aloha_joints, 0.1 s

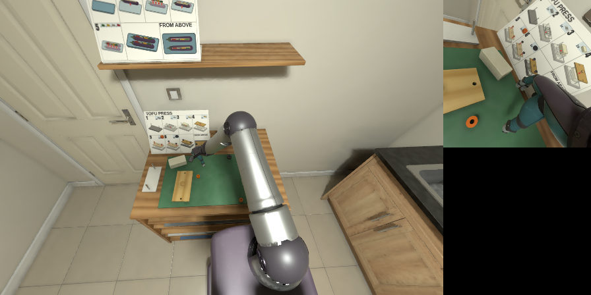R joints -13 71 13 78 -55 -3 32, 623 265 79, -1 -1 -100, 79 61 -1, 90, tips 15 -6 125, 24 99 126, 6 99 125, -10 40 66, -22 39 59. Torso joints 908. Base. Camera 20 151 928, 63 -3 -77, -5 -100 0
[-0.218, 1.231, 0.220, 1.360, -0.962, -0.050, 0.551, 0.94, 0.015, -0.006, 0.125, 0.024, 0.099, 0.126, 0.006, 0.099, 0.125, -0.010, 0.040, 0.066, -0.022, 0.039, 0.059, 0.908, 0.000, 0.000, 0.000]

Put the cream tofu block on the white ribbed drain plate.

[-0.534, 1.267, -0.034, 1.209, -0.675, 0.029, 0.745, 0.94, 0.015, -0.006, 0.125, 0.024, 0.099, 0.126, 0.006, 0.100, 0.125, -0.010, 0.040, 0.066, -0.021, 0.039, 0.059, 0.908, 0.000, 0.000, 0.000]
